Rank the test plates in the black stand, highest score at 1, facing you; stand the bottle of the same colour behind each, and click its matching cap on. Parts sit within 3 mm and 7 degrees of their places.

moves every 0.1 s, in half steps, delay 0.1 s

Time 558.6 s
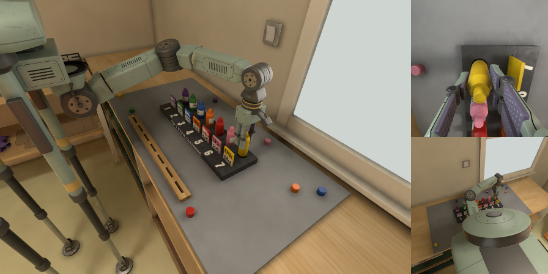C540 R539624393500600500416500446033e468568449

R500502500
R501506498
R501510498
R500512500
R500518500
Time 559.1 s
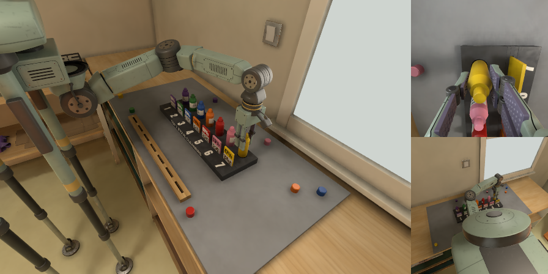C540 R539626393500600500416500446033e469569449

R500522500
R500522500
R500516500
hold
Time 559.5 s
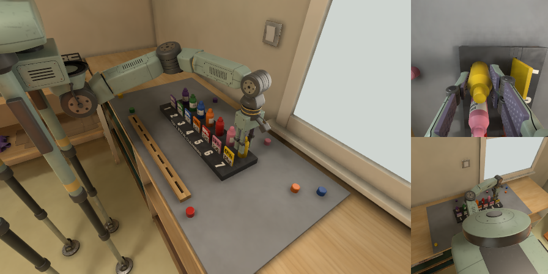C540 R539630393500600500416500446033e469571450

hold
R500500500
hold
R500500500500500500518
hold
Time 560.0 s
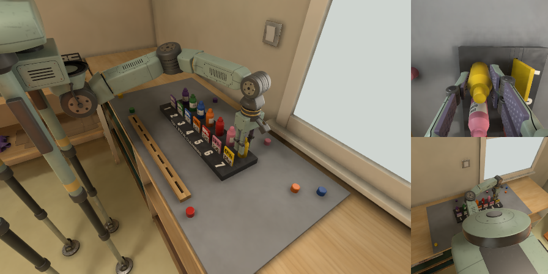C540 R539630393500600500416500446034e469571450

hold
hold
hold
hold
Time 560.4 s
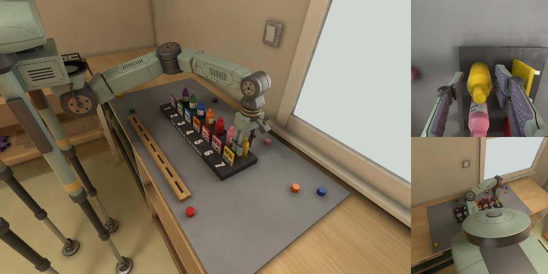C540 R539630393500600500416500446051e469571450

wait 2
R500466500
R500432500500500500493
R499424497
R492440491
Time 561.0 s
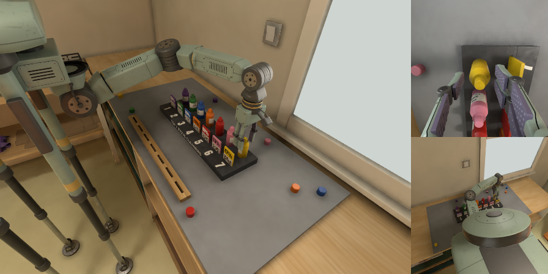C540 R539621393500600500416500446049e468568449

R474450469
R455458444
R440482426
R435512420
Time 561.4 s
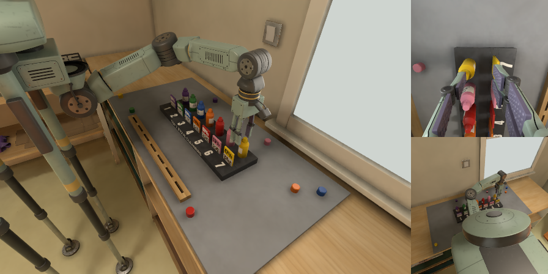C540 R532612385500600500416500446044e467562447

R435532420
R434536418
R434536418
R433536420
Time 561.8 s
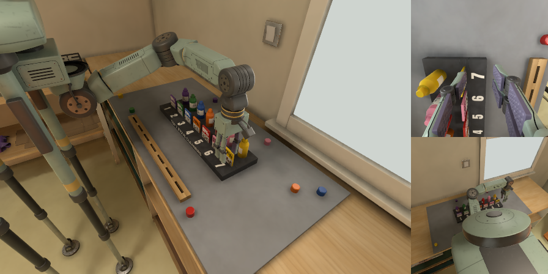C540 R519618368500600500416501446044e468561444

R435536420
R435534420
R434536418
R435536420
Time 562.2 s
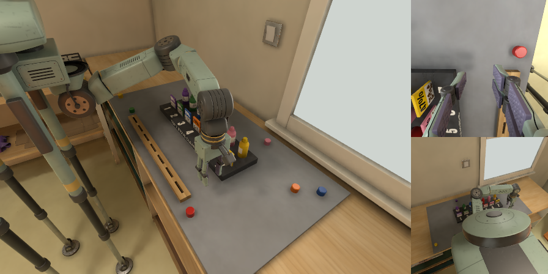C540 R504626350500600501416501446044e472562434

R440536426
R449534437
R460534454
R476528469
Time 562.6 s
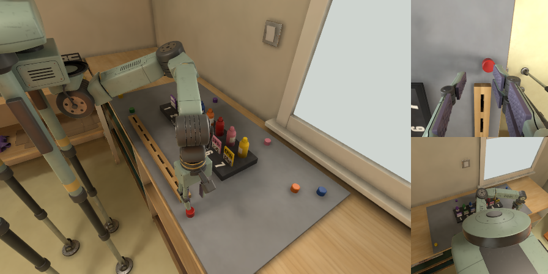C540 R493634336500600501416500446044e475564424

R488516484
hold
hold
hold
R501518503
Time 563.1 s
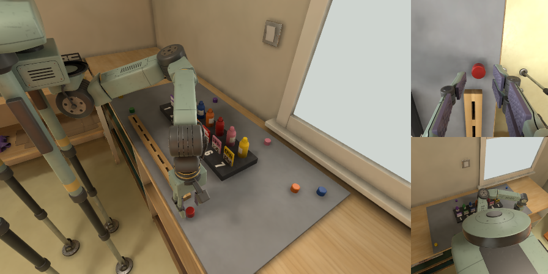C540 R491636334500600500416500446044e476565423

R501536503
R502540501
R501532498500500500472
R500518500
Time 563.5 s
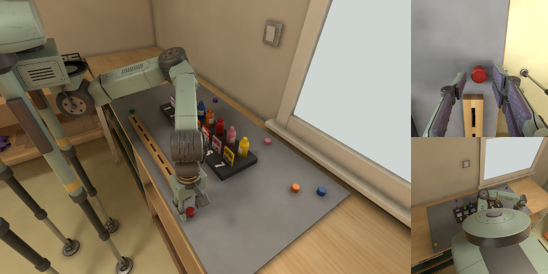C540 R492642335500600500416500446044e477568422

R500510500
hold
hold
hold
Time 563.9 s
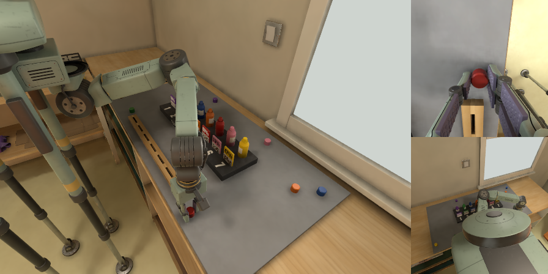C540 R492644335500600500416500446025e477569422

hold
hold
hold
R500490500
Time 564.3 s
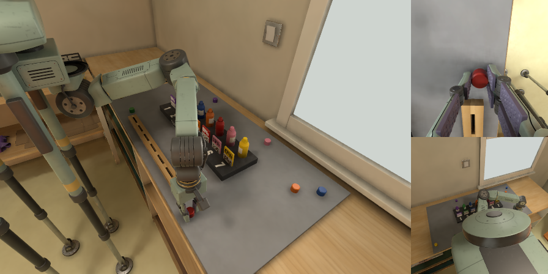C540 R492644335500600500416500446025e477569422

R501480503
R505470512
R508466528
R517462558
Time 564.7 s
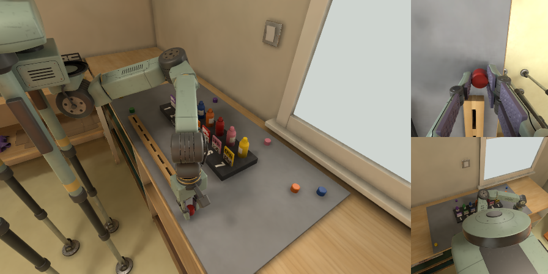C540 R492640336500600500416500446025e476566425

R525460586
R530462604
R532464609
R531468607
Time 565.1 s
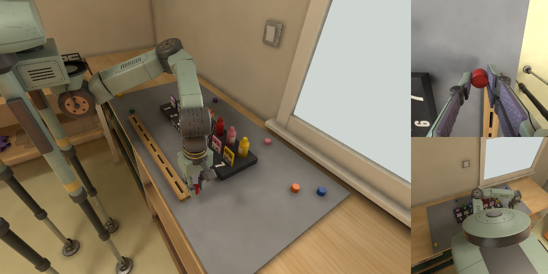C540 R496632351500600500416500446025e472563438

R531468605e469522583
R531468605e469528578
R531470605e463514568
R531468605
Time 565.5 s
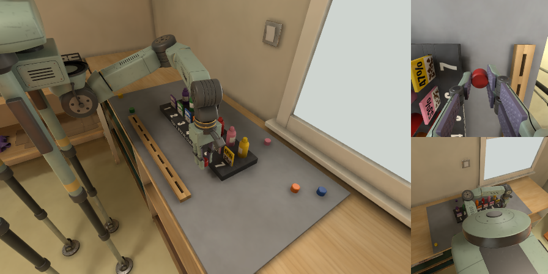C540 R504625376500600500416500446025e462566459

R531468607
R531468605
R531470605
R533468607
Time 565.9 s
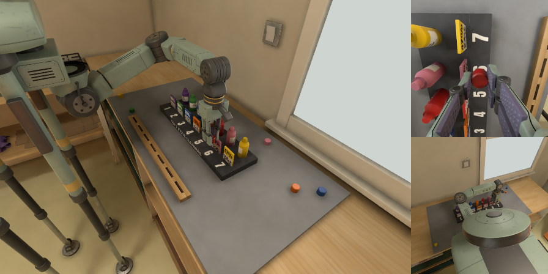C540 R510618398500600500416500446025e453565470

R530470602
R529474598
R526484588
R516504560e480496517
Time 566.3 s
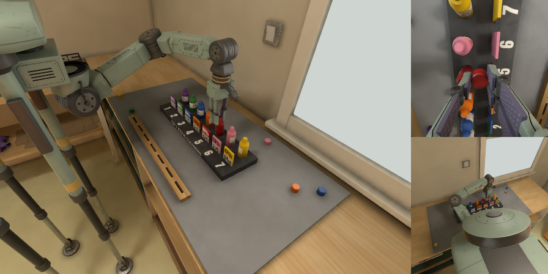C540 R516613417500600500416500446025e448565475

R509522530e489498509
R503520509
hold
R500500500
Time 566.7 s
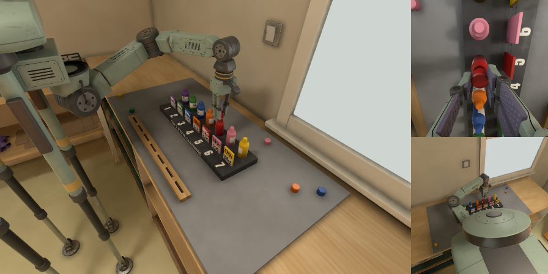C540 R518615425500600500416500446025e445565477

hold
hold
R500502500
R500504500
R500508500
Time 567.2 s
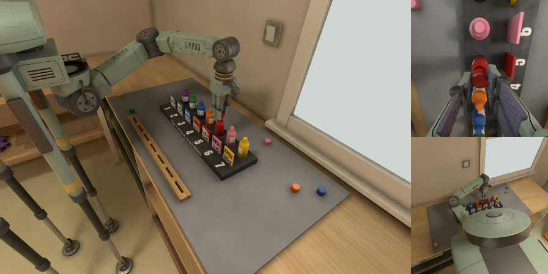C540 R518615426500600500416500446025e445565477

R500512500
R500516500
R500518500
R500520500
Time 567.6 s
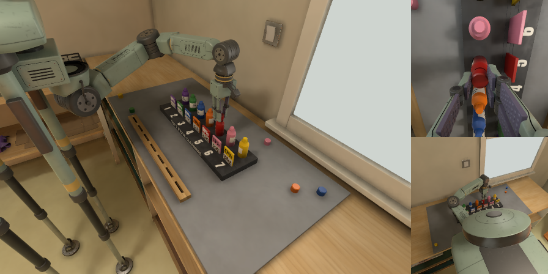C540 R518618426500600500416500446025e445566478

R500520500
R500522500
R500528500
hold
